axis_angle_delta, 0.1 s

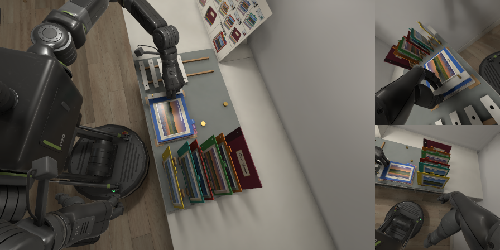R 251 -189 1104, -42 22 -88, 90 -1 -44, 96, tips 15 -12 123, 23 106 124, 6 106 125, -10 40 66, -22 39 60. L 385 235 861, 1 -1 -100, -35 94 -1, 16, tips 14 -32 125, 24 -63 125, 7 -63 126, -10 -42 57, -22 -42 51. Base. Camera 426 -155 1592, 6 33 -94, 99 8 9

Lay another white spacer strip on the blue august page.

right position: 0.0 0.0 0.0; thumb: 0.0 0.0 0.0; middle: 0.0 0.0 0.0; ring: 0.0 0.0 0.1; little: 0.1 0.0 0.0
left position: 0.0 0.0 -1.1; gripper: 0.1; thumb: 0.0 -0.9 -0.3; index: -0.1 0.4 -0.1; middle: -0.1 0.3 -0.1; ring: 0.0 0.1 0.1; little: 0.0 0.0 0.0
base: 0.0 0.0 0.0
